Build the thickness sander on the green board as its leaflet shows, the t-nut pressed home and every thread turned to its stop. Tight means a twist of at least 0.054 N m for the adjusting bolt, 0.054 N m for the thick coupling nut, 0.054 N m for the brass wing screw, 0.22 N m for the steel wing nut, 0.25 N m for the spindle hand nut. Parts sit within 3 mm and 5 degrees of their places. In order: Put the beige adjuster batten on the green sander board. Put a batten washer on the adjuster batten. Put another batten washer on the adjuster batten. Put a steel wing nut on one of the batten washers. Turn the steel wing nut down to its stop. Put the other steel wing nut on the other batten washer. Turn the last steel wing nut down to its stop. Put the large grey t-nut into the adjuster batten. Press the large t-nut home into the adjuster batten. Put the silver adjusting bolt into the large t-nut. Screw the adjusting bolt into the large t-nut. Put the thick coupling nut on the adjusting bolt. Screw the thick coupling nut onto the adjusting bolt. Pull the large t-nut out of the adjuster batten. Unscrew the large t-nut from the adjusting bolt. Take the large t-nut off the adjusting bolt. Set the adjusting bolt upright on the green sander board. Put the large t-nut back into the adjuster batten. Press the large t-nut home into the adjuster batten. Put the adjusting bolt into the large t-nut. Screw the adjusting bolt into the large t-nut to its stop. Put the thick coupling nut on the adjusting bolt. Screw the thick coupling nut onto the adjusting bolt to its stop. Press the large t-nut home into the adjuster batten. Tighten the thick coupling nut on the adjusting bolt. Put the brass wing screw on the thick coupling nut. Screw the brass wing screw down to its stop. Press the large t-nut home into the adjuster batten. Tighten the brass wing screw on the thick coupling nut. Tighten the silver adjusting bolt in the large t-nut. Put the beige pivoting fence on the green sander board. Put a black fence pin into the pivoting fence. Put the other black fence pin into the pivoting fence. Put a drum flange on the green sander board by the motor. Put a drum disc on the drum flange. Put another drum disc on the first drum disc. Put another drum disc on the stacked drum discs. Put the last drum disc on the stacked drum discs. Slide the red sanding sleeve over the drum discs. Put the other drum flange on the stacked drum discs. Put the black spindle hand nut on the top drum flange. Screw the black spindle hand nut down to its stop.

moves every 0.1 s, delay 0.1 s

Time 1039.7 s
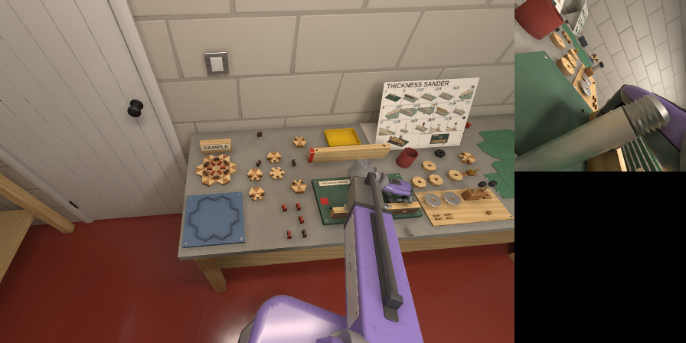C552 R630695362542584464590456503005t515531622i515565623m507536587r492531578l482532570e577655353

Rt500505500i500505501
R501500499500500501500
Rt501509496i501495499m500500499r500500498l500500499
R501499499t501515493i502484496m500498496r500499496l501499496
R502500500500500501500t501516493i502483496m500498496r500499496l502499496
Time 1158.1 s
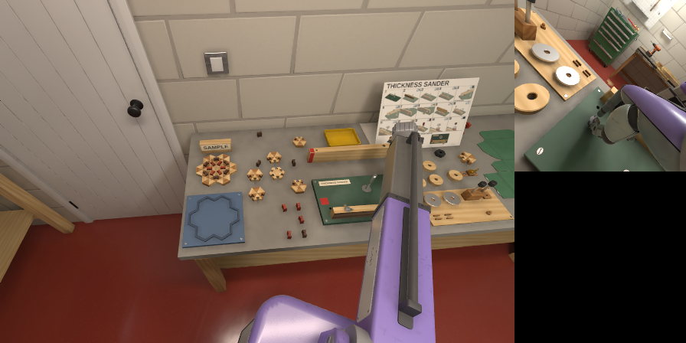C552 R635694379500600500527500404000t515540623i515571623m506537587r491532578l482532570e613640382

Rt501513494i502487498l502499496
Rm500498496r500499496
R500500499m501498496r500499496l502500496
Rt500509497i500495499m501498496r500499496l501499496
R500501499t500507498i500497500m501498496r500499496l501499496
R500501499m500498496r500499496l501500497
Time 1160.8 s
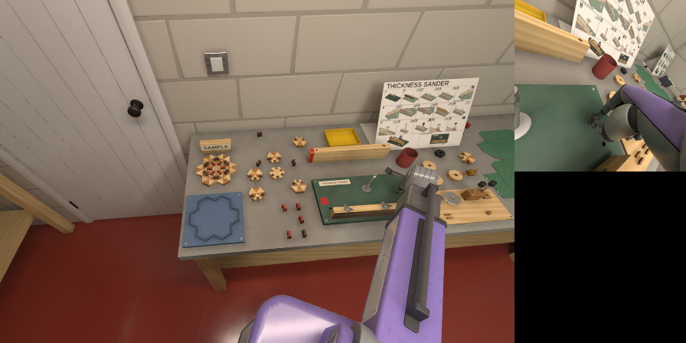C552 R634695376499600498563502578000t516545622i515566622m506536576r492529564l483531556e606639332

R504499499501446501500t500506497i500496499
R504499500501445501500t499494502i499509502m500498502r500501502l500500504
R504499500501445501500t499495502i499506501m500500512r499503514l499502514
R503499501501445501500i500502501
R503498501500445502500m500501509
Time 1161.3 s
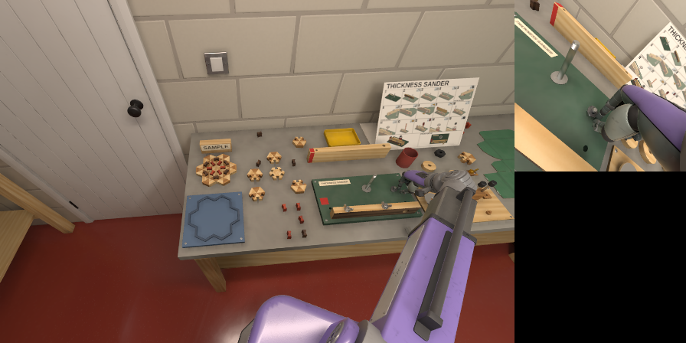C552 R636695376501600499475501597000t516544622i516566623m506535578r492529569l483531561e629640332

R503498502500445502500
R503498502500445501500i500497499
R502499502500445501500i500495499
R501499502499455501500i500498500
R500499501499475501500i500503500
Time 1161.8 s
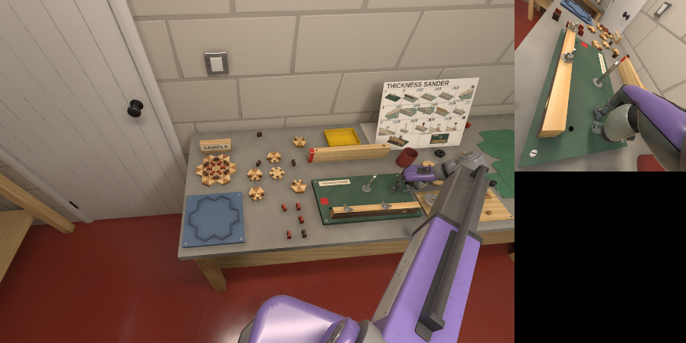C552 R637695377501600501407500536000t517542623i516561622m506535583r491532579l482532570e647640351

Ri500502500
Ri500498499
R500499499500500500500i500499500
Ri500503501
hold
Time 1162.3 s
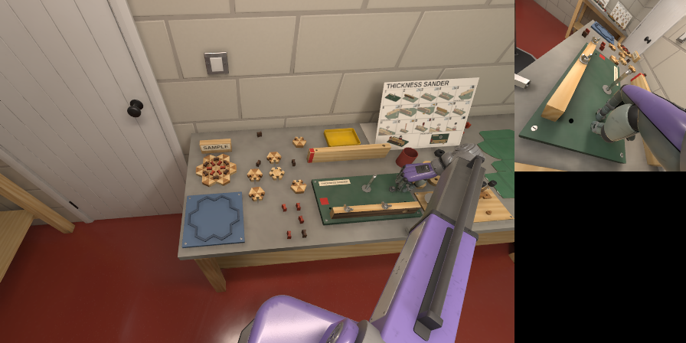C552 R637695377500600500401500515000t517542623i516561622m506535584r491532579l482532570e649641358

Ri500499500
Ri500496499
Ri500495499
Rt497494499
R500496499t498490499i500503500
R500493499t498488499i499507501
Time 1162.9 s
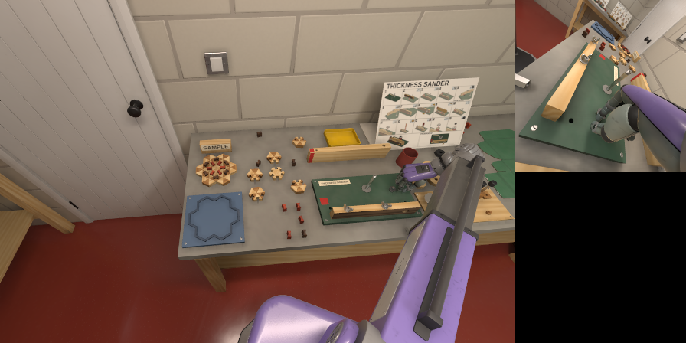C552 R637695377500600500401500515000t517541623i516559622m506536584r491532579l482532570e649641358

R499489499t499488500i499510501
R499486499
R500483499t500495500
R500483499
R500489499
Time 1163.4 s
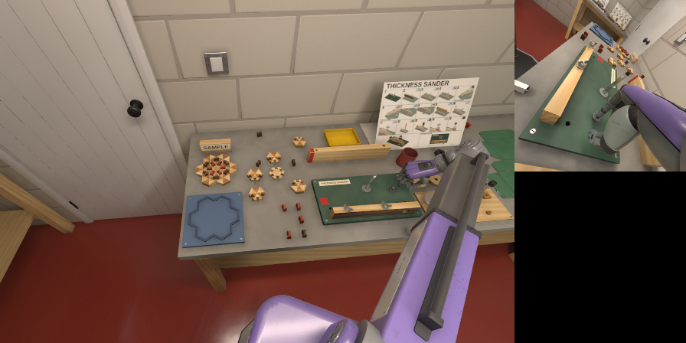C552 R637689377500600500401500515011t515526622i515569623m506536587r491532579l482532570e648636357

hold
R500498500
hold
hold
Rt500499500i500502500
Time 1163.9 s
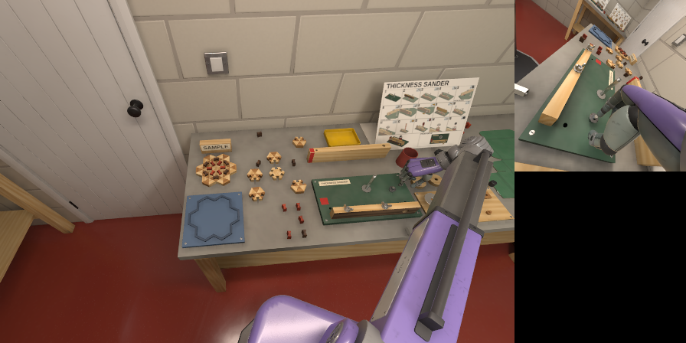C552 R637687377500600500401500515012t515525622i515570623m506536587r491532579l482532570e648634358

Rt500492502i500509501
Rt500480502i500521499
Rt500472501i500528497
Rt500475499i500524495
Rt500483498
hold
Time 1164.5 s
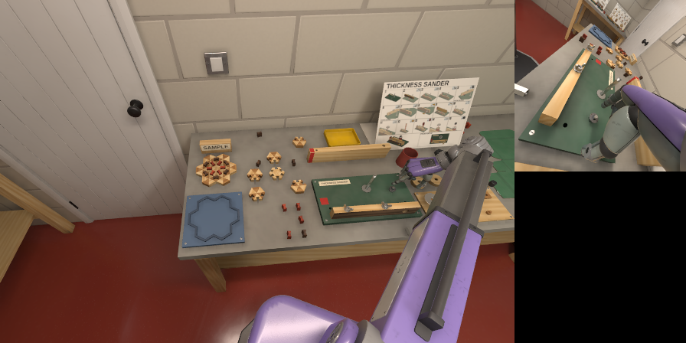C552 R637687377500600500401500515053t515499624i515598620m506536587r491532579l482532570e648634358

Rt500496499
hold
R499499499500506500500t500503500i500497501
R498498499500518500500t500506500i500494502
R497498499500530500500t500509500i500491503
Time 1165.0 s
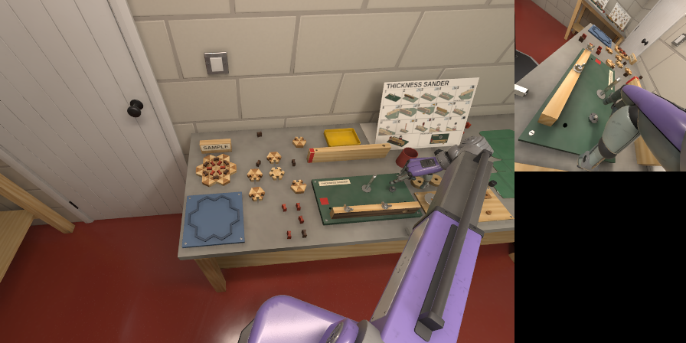C552 R637687377500600500402500518063t515491622i515603619m506536587r491532579l482532570e648634357

R497499500501539500500t500510500i500490503
R497500500501543500500t500510497i500490498
R497501500501545500500t500511490i500490491
R497501500501546500500t500510488i500490486
R496501500501546499500t501509488i502490486
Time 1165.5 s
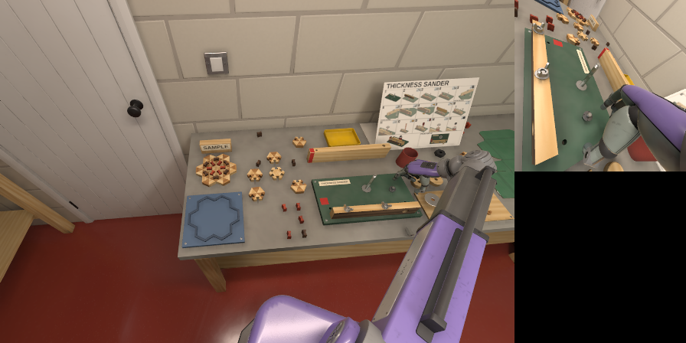C552 R636687378500600500432500574039t515507619i515587619m506536587r491532579l482532570e640634342

R496501500501546499500t501509492i502490492
R496502500501546499500t501509494i501496496
R496502500501546499500t501505497i500498499
R496501500501545499500t501504498i500497500
R496501501501545499500t500502500i501496499m500500499r500499498
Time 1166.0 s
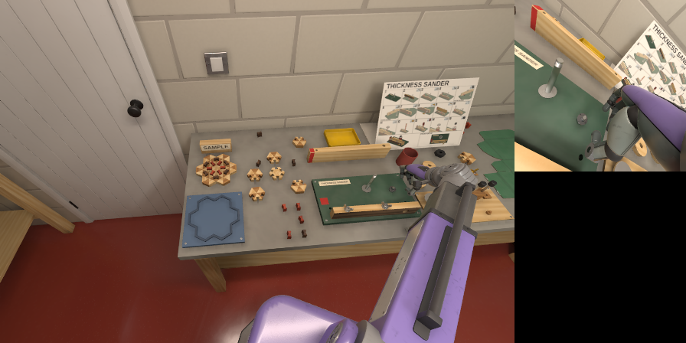C552 R634688378500600500505500600020t517521605i517576605m506536587r491532579l482532570e621634331

R496501501500546499500t500501500i500499500m499500500r500500499
R496502501500546499500t500501500i500499500
R496502501500546499500t500503499i500497499m500499499r500499498l501500499
R496502501500545499500t500499500i500499500m501500500r500500499l500500501
R497501501500545499500t500499500
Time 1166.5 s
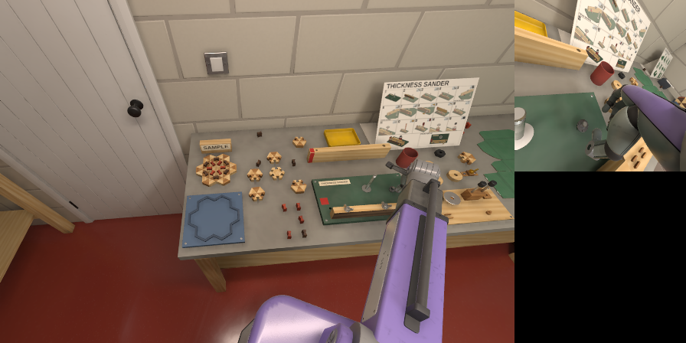C552 R633689378499600500575501567015t517524604i517572605m506536586r491531578l482532570e602635336

R497502501499546499500t500499500m500501501
R497502501499546499500
R497502501499546499500
R497502501499546499500
R497503501499546500500
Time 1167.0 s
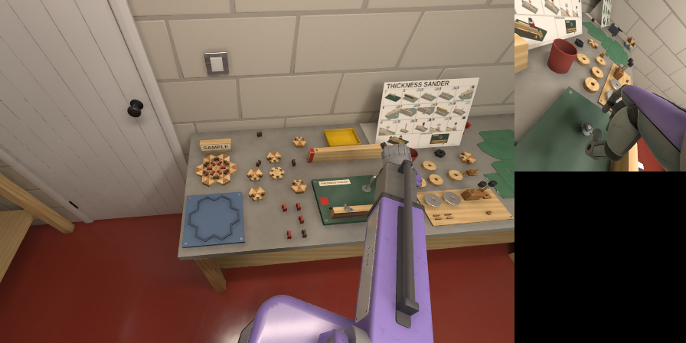C552 R631691379500600501600500494016t517523604i517572605m506536587r491532578l481532570e593636353

R497503501499545500500
R498503501499546500500
R498503500499546500500
R498504500499543501500
R498506500499535501500
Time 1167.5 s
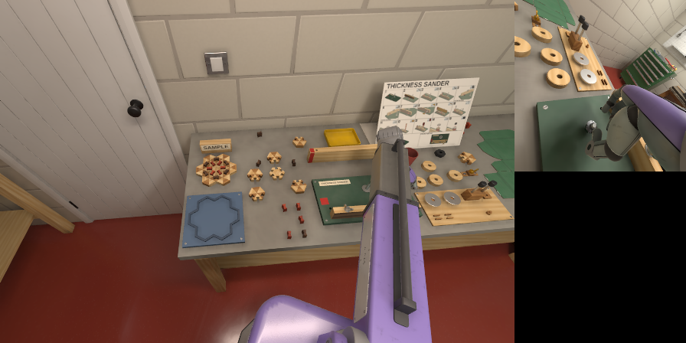C552 R630692379501600501566500425016t517523604i517572605m506536587r491532578l481532570e599639374

R498506500499524501500
R499503500499512501500
hold
R500499499
R500499499500500500500
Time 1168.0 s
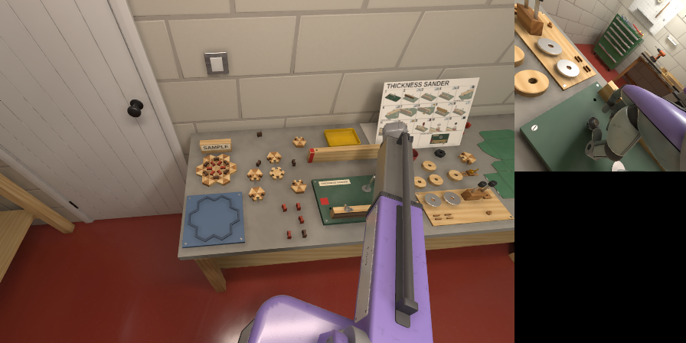C552 R629695380500600500535500406016t517523604i517572605m506536587r491532578l481532570e606641382

hold
R500499499
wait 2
R500504498
R499509498
R499511499
R499508499
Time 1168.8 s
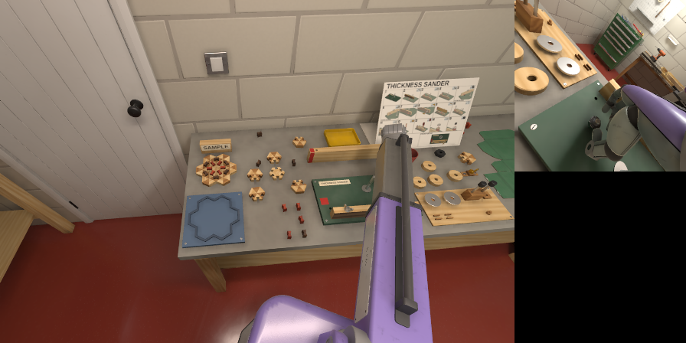C552 R629697380500600500535500406016t517523604i517572605m506536587r491532578l481532570e606642382

R500506499501500500500
R500504499
R501502499
hold
hold
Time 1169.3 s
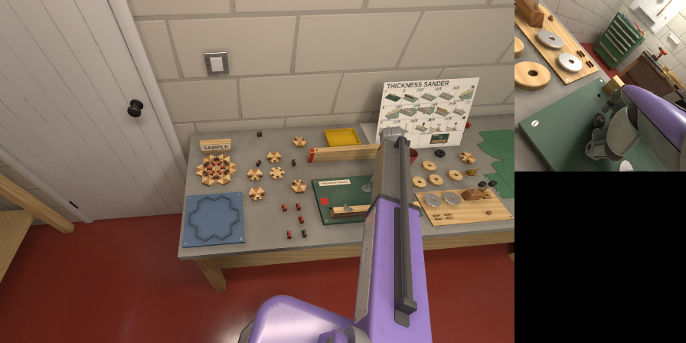C552 R629700380500600500535500406016t517523604i517572605m506536587r491532578l481532570e605645381

R500499499
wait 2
Rt500503500i500497500
Rt501505500i501495500
hold
Rt500503500i500495500
Rt500502500i500495500
Rt500502500i500495499
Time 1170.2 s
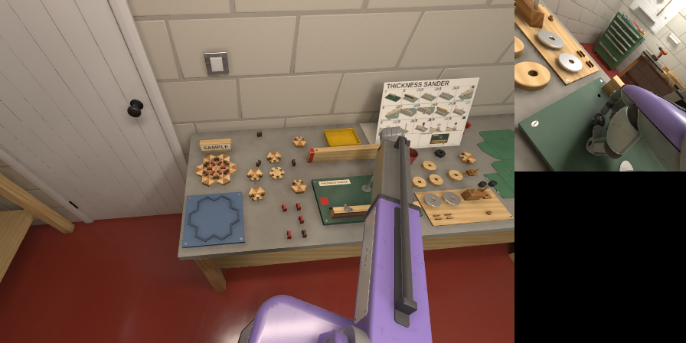C552 R629700380500600500535500406008t517528604i518566605m506536587r491532578l481532570e606645381

Rt500503500i501495499
Rt500499499i500499499
Rt500501498i500497498m500499498r500499498l501500499
Rt500503498m500498496r500499496l502499496
Rt501504499i501496499m500498496
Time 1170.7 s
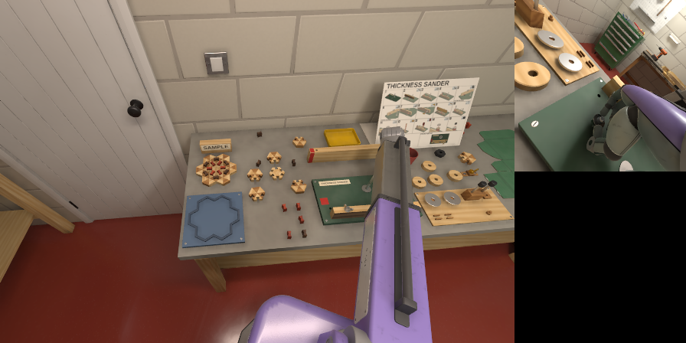C552 R629700380500600500535500406005t517529603i518562604m506536586r491531577l482532570e606645381

Rm500498496r500499496l502499496
Rt500503499i501495498m500498496r500499496l501499496
Rm500499496r500499496
Rt499502499m500499496r500499496l501500498
Rm500499496r500499496l501501498
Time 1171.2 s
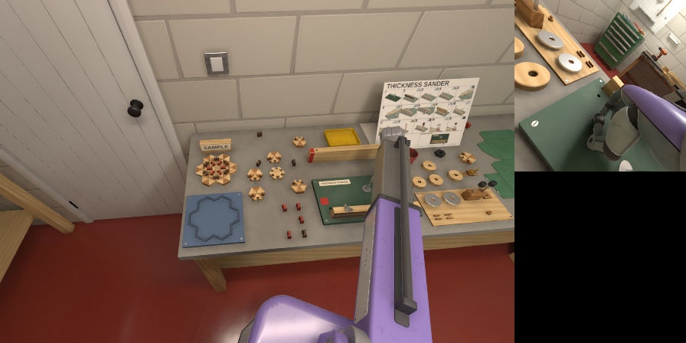C552 R629700380500600500535500406002t518531604i518563605m507533579r492530572l483530563e606645382

R500501499
Rm500500497r500500496
R500502499
hold
hold
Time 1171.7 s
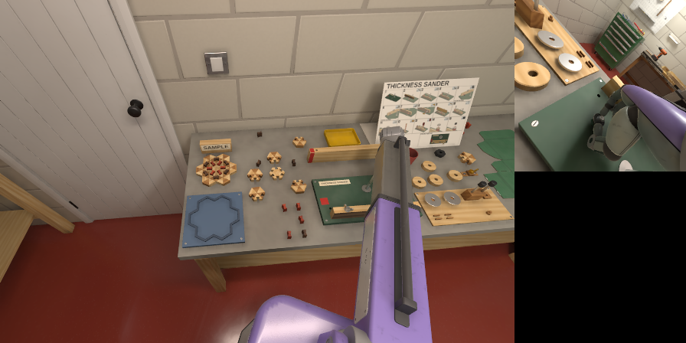C552 R629700380500600500535500406001t518531604i518563604m507533575r492529569l483531560e606645382

hold
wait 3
R501502499500487501500
R501502498500473501500
R501502498500460500500
R501502498500454500500t499503498i501494498m500500498r500500496l500500499
